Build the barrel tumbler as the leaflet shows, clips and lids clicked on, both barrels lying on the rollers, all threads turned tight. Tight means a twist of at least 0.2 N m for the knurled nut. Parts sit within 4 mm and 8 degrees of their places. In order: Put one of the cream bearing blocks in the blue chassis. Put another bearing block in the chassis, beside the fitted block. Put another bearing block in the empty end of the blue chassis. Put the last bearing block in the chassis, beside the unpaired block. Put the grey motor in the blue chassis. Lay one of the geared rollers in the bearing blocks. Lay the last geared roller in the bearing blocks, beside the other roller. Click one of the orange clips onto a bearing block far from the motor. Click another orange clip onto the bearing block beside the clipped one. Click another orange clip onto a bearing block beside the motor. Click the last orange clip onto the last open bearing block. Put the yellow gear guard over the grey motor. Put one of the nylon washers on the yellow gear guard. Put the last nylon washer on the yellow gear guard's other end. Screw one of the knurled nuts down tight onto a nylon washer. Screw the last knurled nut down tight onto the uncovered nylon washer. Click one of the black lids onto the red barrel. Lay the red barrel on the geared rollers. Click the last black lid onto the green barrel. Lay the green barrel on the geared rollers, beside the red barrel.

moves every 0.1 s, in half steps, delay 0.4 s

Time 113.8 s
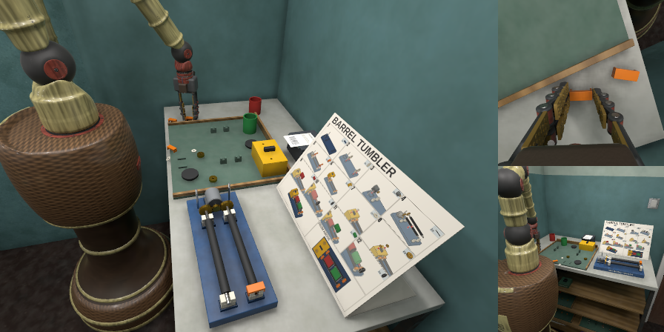C538 R437644521500600500401500512036e389494474

hold
hold
R499474498
R499446498
R500416496
R499400487498500501500
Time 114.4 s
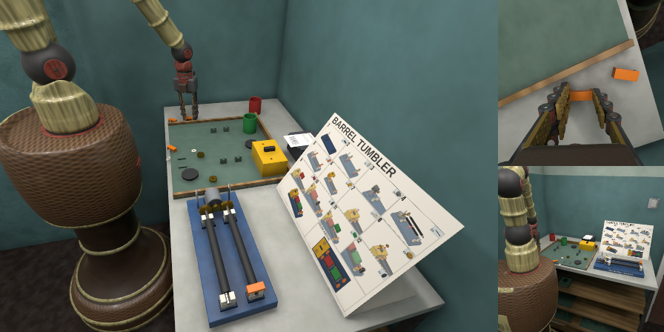C538 R437644521500600500401500512036e389494474

R507398465498498501500
R514408442
R522438417498496501500
R527464397498494501500e480486456
R528486387497494502500e487494463
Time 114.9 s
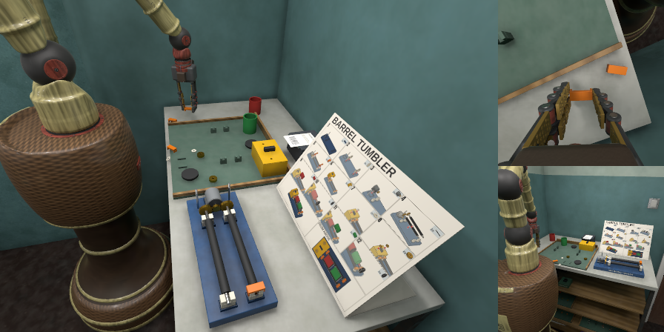C538 R438627520501600500401501512036e381484465

R529490386497494499500e490496468
R529494386497492499500e493496474
R528496385497492499500e495498477
R527496383496494500500e500498481
R530496384495494499500e503498482
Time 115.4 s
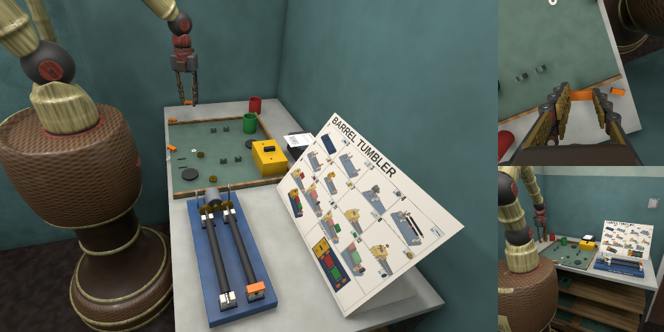C538 R444616496500600501400500508036e375479452

R528496385496492498500e507500481
R528496385497492499500e512502481
R528494385497494499500e517502482
R528496385496494500500e524504481
R528496385496492500500e527504479
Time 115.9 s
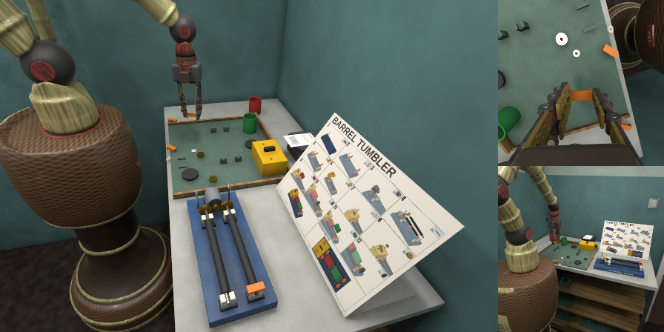C538 R452615467500600501400500501036e374479446

R528496385497492499500e530506477
R528496385497494499500e534506475
R528496385497494499500e538508470
R528496385496494500500e540510469
R528496385496492500500e542512465
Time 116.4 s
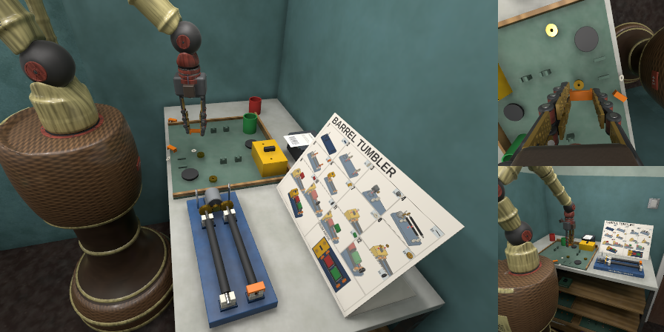C538 R460614438500600501400500495036e379479441

R528496385497492499500e542514461
R529494386497494499500e542516458
R529494386497494499500e543518455
R528496387497492499500e545520451
R528496387497494499500e544522450
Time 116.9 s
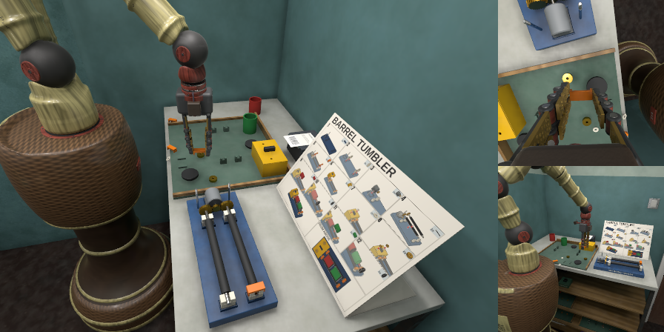C538 R467613409499600501401500489036e389482432

R528496387497494499500e545524447
R528496387497494499500e544528445
R528494387497492499500e542532442
R526496388497492499500e544534441
R527496390497494499500e543536439
